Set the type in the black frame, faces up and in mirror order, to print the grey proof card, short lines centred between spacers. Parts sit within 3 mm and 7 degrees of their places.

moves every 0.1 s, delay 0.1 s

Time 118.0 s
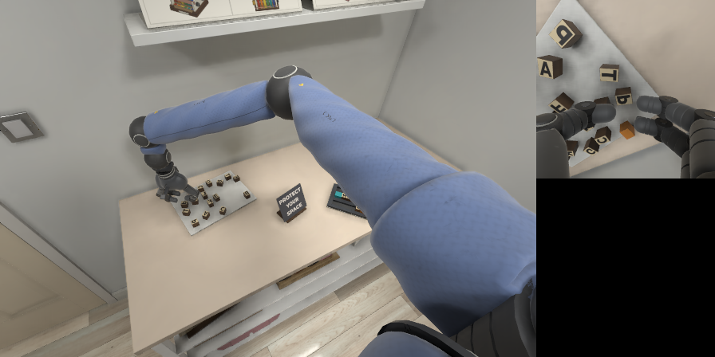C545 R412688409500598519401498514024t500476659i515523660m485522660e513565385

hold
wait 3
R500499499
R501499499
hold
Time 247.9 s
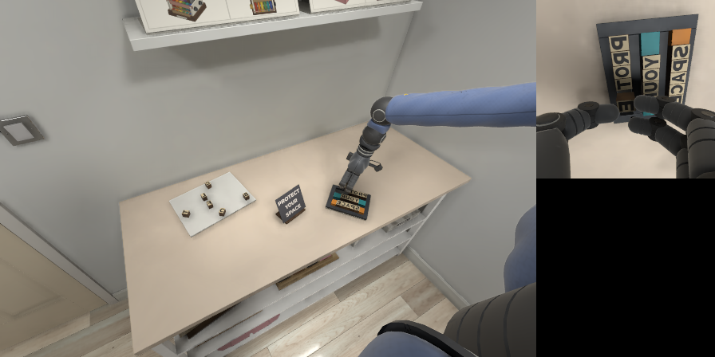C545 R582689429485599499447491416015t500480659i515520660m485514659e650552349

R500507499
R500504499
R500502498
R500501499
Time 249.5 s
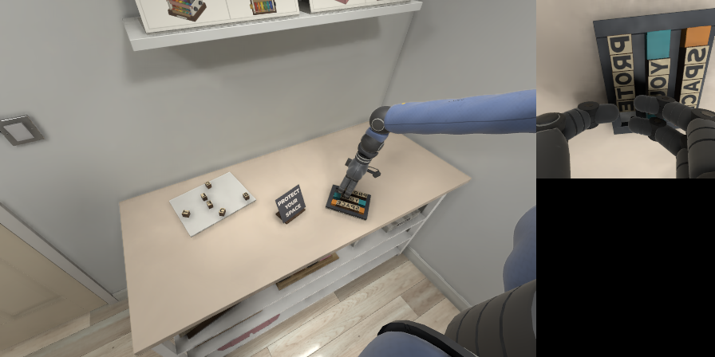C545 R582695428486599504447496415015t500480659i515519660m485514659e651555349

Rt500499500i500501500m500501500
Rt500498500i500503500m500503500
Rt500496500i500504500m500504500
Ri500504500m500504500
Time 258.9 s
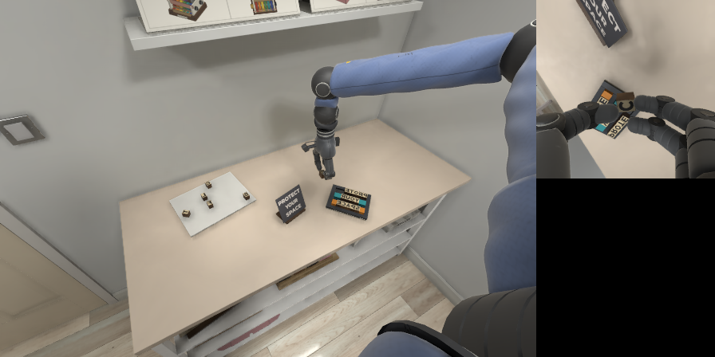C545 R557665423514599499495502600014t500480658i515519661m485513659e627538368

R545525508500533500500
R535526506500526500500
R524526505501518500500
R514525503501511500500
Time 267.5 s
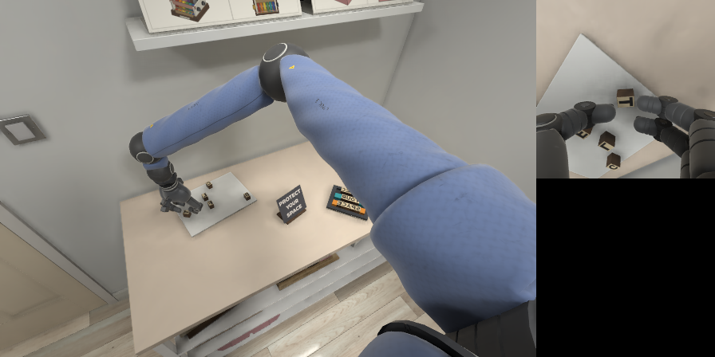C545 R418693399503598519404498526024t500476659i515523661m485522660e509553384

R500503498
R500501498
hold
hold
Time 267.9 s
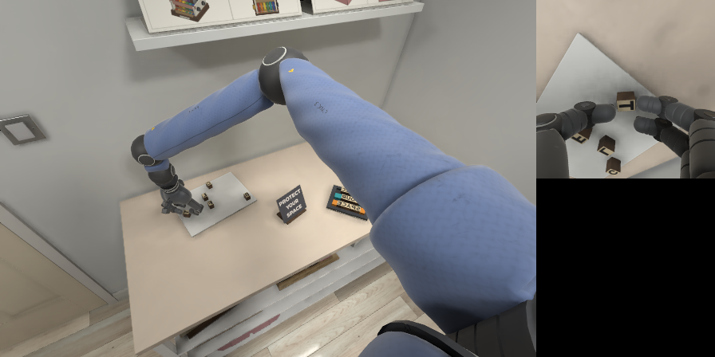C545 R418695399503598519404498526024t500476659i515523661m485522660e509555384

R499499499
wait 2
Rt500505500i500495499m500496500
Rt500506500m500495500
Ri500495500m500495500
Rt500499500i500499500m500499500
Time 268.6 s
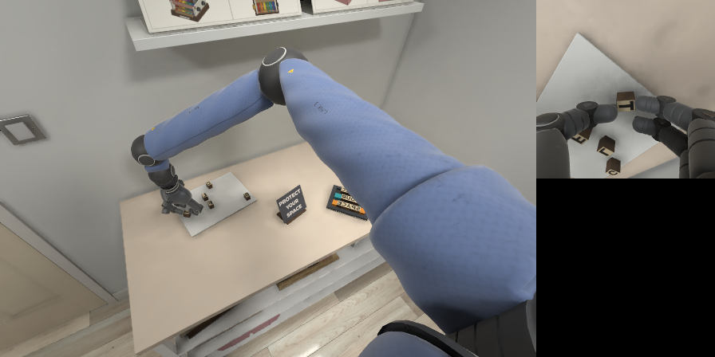C545 R418695399503598519404498526018t500479659i515520660m485519660e509555384

Rt500500499i500498499
Rt500502498i500497498m500499499
hold
R500497499t500504498i500496498m500498499
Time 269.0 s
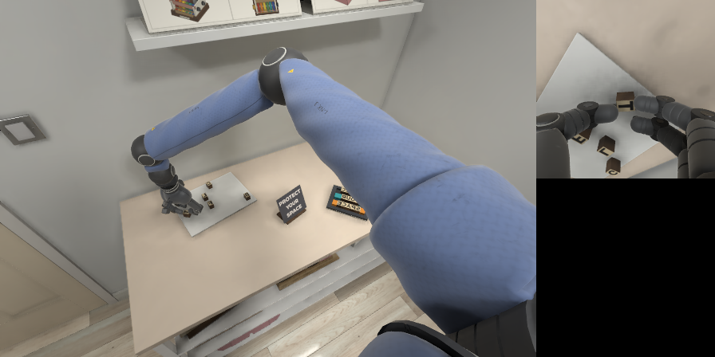C545 R418695399503598519404498526017t500479659i515519660m485517660e509555384

R500494499
R500490499
R499487498m500499500
R499484498e501489500
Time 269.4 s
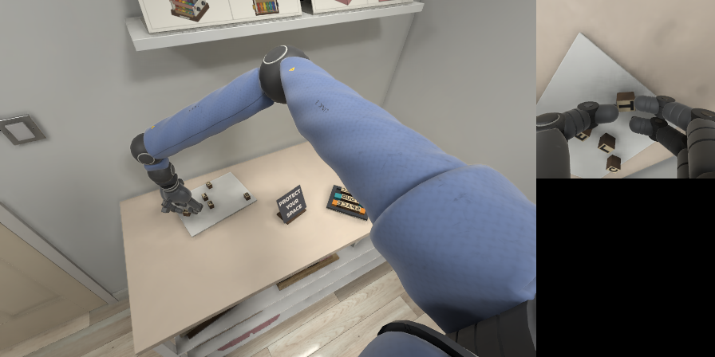C545 R418693399503598519404498526016t500480658i515520660m485516659e509553384

R500481499500501500500
R505478501500502500500
R512479502500504500500
R523483504500508500500
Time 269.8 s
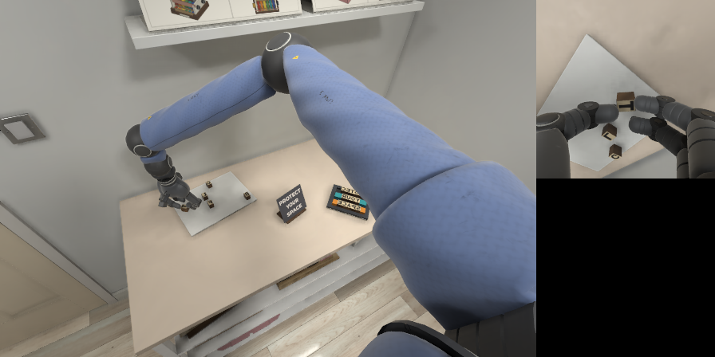C545 R419685399503598519404497528015t500480658i515520660m485515659e511547384

R533487505500511499500e524494506
R543490508499514499500e534496508
R550491509499517500500e539496508
R553490509499518500500
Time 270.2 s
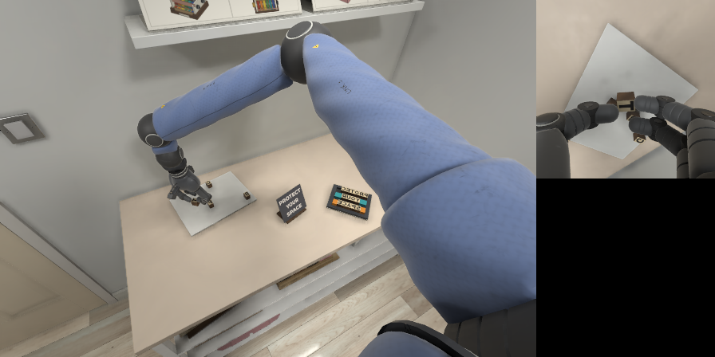C545 R432679402506598518409498542015t500480658i515520660m485515659e523543387

R553490509499518499500
R552486510499518499500e543495504
R552485509499518499500e546495503
R553483509499518500500e547494501
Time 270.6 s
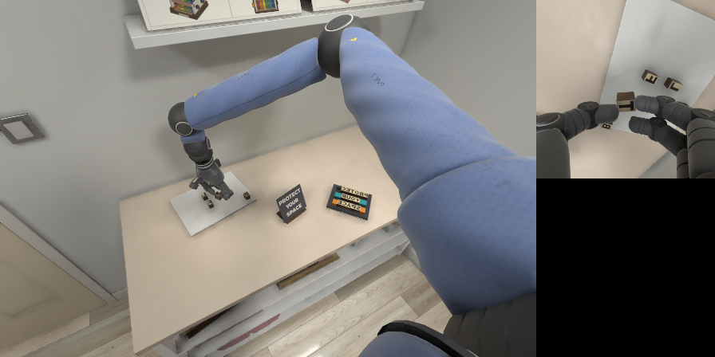C545 R454675406510598515423498564015t500480658i515520660m485515659e542541390

R553483510499518500500e547493499
R553480510499518499500e546492497
R552475510499518499500e545487495
R552476509499518500500e540476492
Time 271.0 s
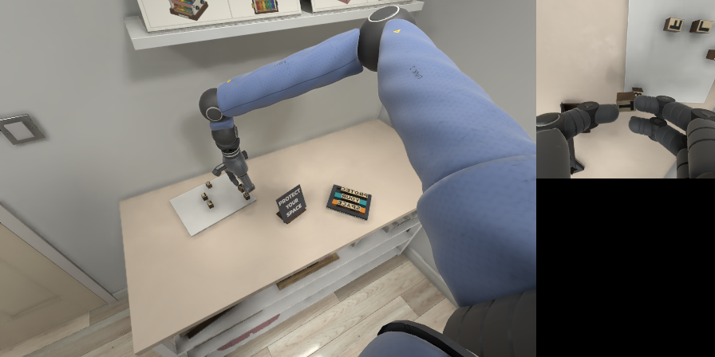C545 R477668411513599511443498582015t500480658i515520660m485515659e563537389

R553478509500518500500e540475490
R553483509499518500500e541488490
R553489510499518500500e543499490
R553494510499517500500e543504489
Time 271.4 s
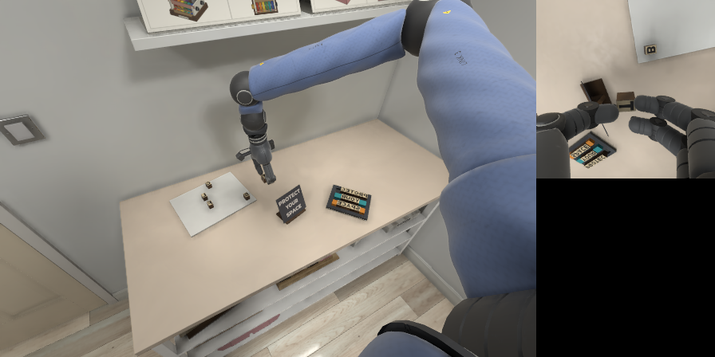C545 R500660415514599506467499594015t500480658i515520660m485515659e582529385

R553497510499517499500e540506489
R553499509499518499500e539507488
R552499509500518500500e540506486
R553502509500518500500e540508485
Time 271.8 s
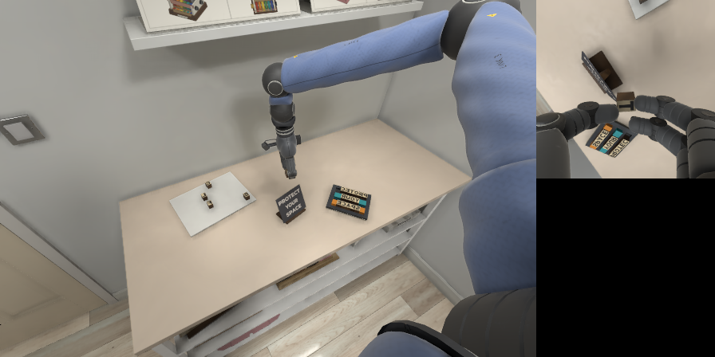C545 R522659419515599501492501600015t500480658i515520660m485515659e600530380

R553504510500518500500e537510485
R553507510500518500500e534511485
R553509510500517500500e532512485
R553514509500517500500e531516485
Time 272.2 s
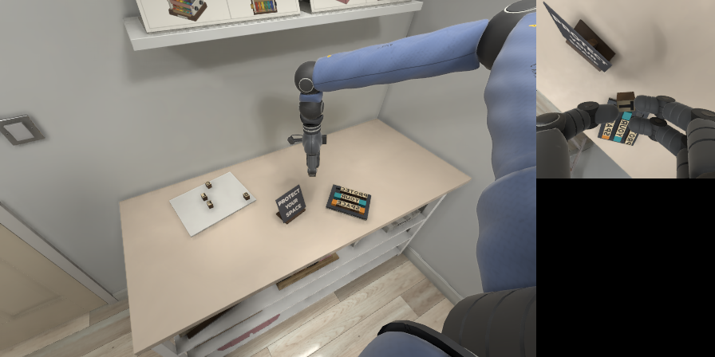C545 R545661424514599496519501598015t500480658i515520660m485515659e616533373

R552519508500517500500e526517487
R547526507500516500500e523520488
R539529507501513500500e518526491
R528531505501510500500e511524495
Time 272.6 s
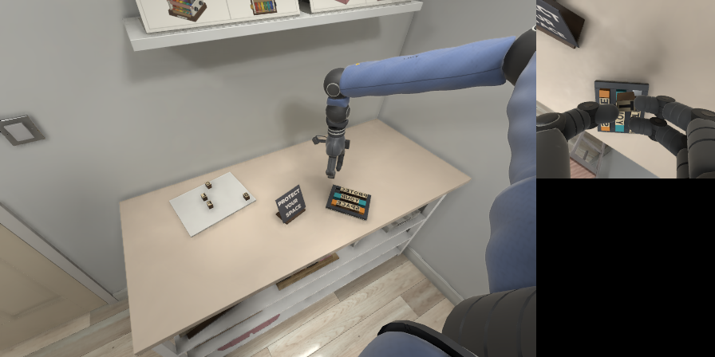C545 R567670428512599492542502591015t500480658i515520660m485515659e628539367

R519530503501507500500
R510530501
R505527499
R501515499501501500500
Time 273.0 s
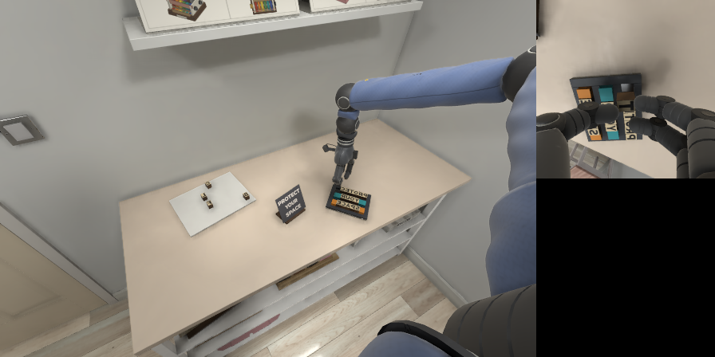C545 R576684430511599491552502585015t500480658i515520660m485515659e631548365

R500504499
hold
hold
R499502499499498499500
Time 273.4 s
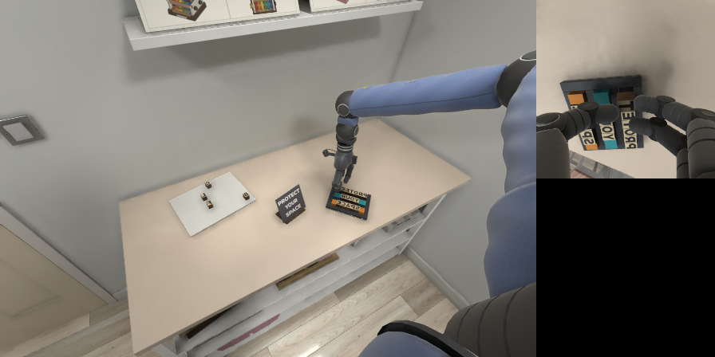C545 R576688430511599492553501585015t500480658i515520660m485515659e631550366

R499506499497497498500
R500508498
R501507498
R501504498
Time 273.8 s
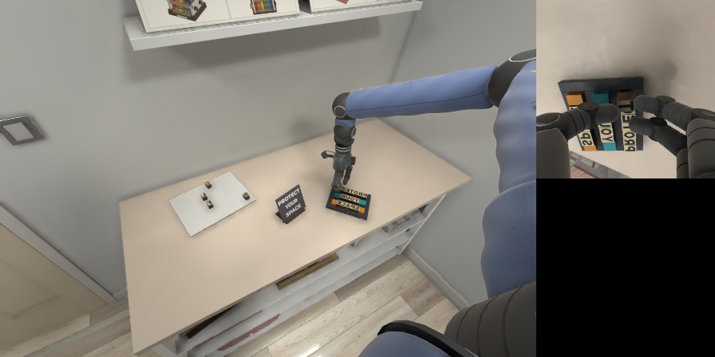C545 R576691430512599489551503586015t500480658i515520660m485515659e628551368

R500502499
hold
R500500500
R499500499502500499500
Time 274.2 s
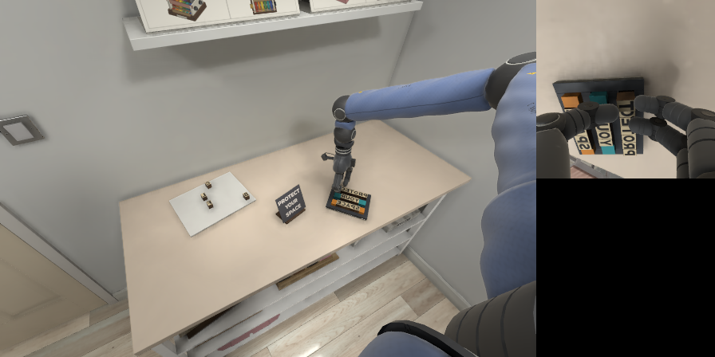C545 R577693430512599489551503586015t500480658i515520660m485515659e628552368

R499500498503500498500
R499501497504500498500e500499501
R499502498504500499500
R499502498
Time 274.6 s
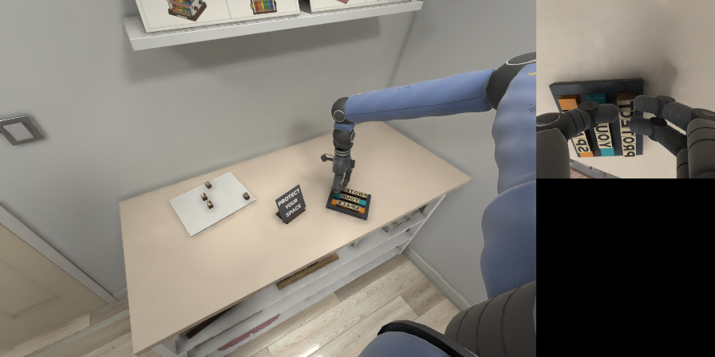C545 R577694430514599493551499586015t500480658i515520660m485515659e628552368

R499502498e501511499
hold
R500500498
Rt500503499i500494498
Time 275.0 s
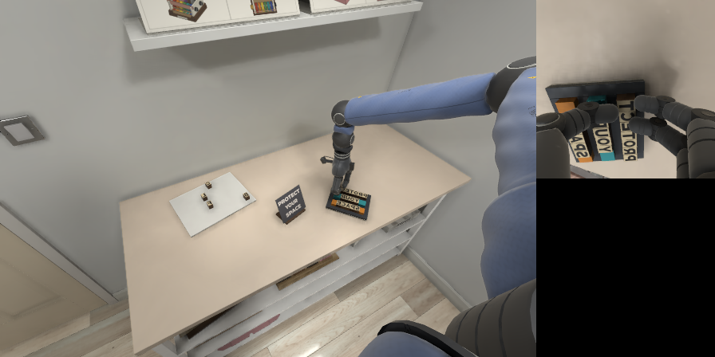C545 R577696430515599495551497586015t500480658i515520660m485515659e629554367

hold
Rt500502499i500496498
Rt500501499i500499499
Rt500499500i500501500m500501500
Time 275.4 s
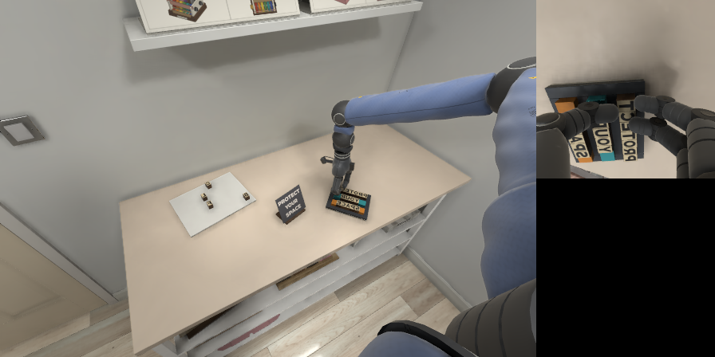C545 R577696430515599495551497586015t500480659i515520660m485515659e629554367

Rt500498500i500502500m500503500
Rt500496500i500504500m500504500
Ri500502500m500506501
hold
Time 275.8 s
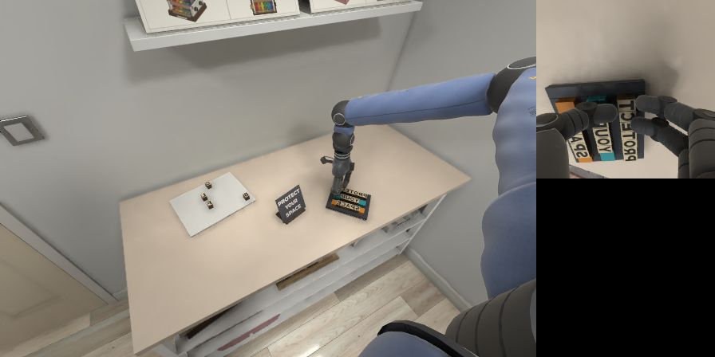C545 R577696430515599495551497586021t500477659i515522660m485518659e629554367

hold
hold
R499496499
R499492499
R499488499m500501500
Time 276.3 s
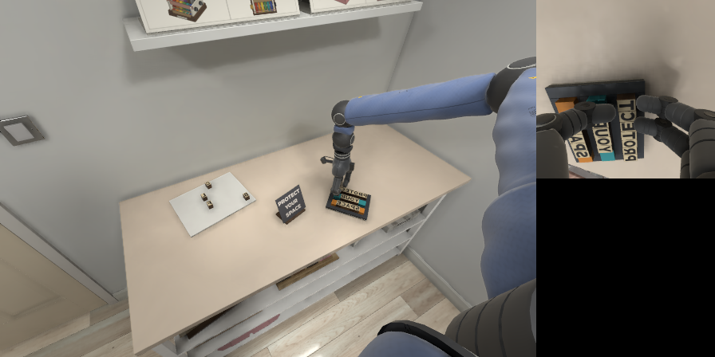C545 R577695430515599495551497586024t500476659i515523660m485522660e629554367

R500483498
R503471494
R506460489500500499500
R509456484e523496483
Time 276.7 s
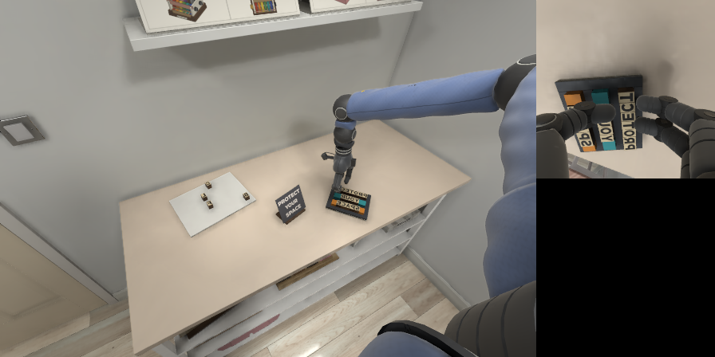C545 R577688429515599495551497586025t500476658i515523660m485522660e632551365

R511458480e526505480
R513462478e528511478
R514466479499499500500e523503480
R513475481e516493485
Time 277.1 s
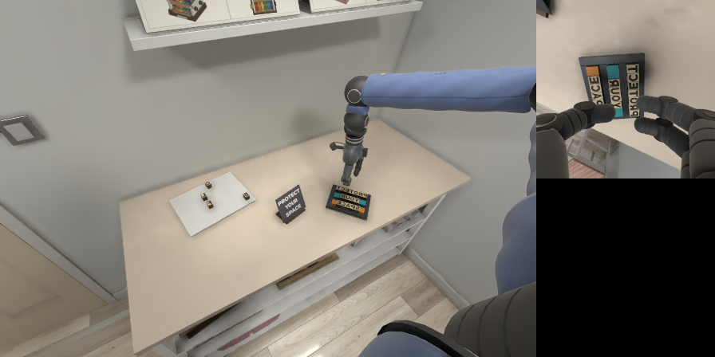C545 R582670422515599496550496586025t500476659i515523660m485523660e643550356

R510481484e511487489
R505489490499500500500e506492494
hold
hold
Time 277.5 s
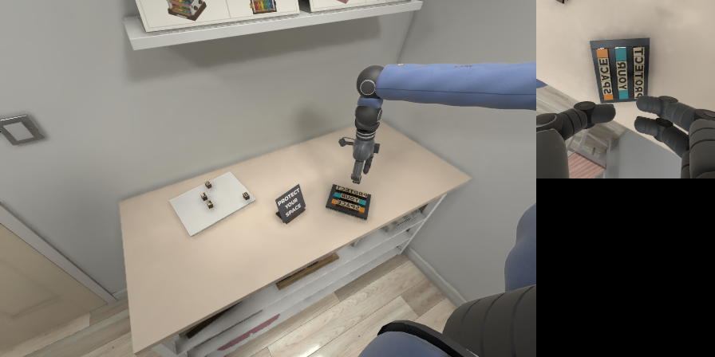C545 R586662416515599496550497587025t500476659i515523660m485523660e649547350

hold
hold
hold
hold
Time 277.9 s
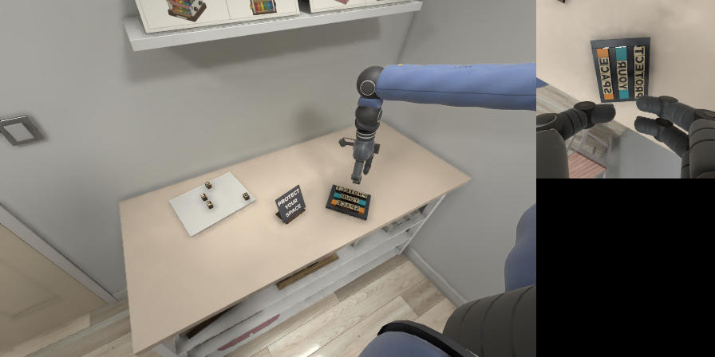C545 R586663416515599495550497587025t500476659i515523660m485523660e649547350

hold
hold
hold
hold
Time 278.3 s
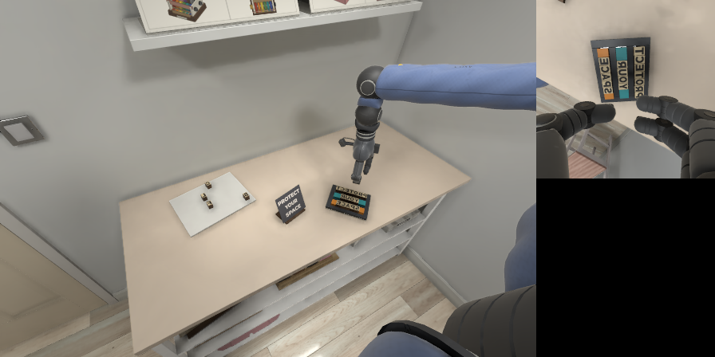C545 R586663416515599495550497587025t500476659i515523660m485523660e649547350

hold
hold
hold
hold
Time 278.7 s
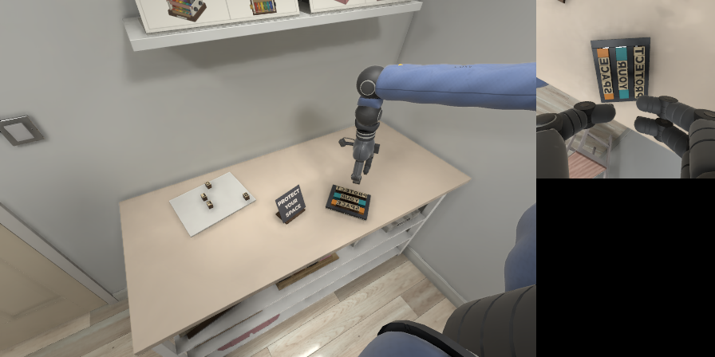C545 R586663416515599495550497587025t500476659i515523660m485523660e649547350

done
